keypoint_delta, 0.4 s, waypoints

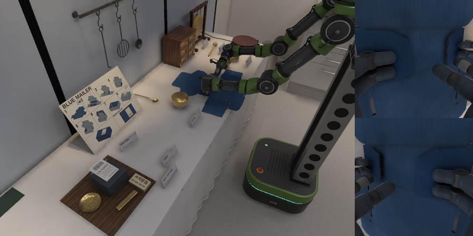R 259 979 1474, -41 83 -38, 23 50 84, 48, tips 0 -33 129, 12 32 131, -12 31 131. L 219 979 1388, 1 83 56, 47 -50 73, 48, tips 0 33 129, 12 -31 131, -12 -32 131. Base. Camera 1006, 1 67 74, 100 -1 0

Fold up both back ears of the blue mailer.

R501495501500504509495494493t500505500i500495500m500495500 L500492498501497504496501498t500500500i500500500m500499501 B500500500
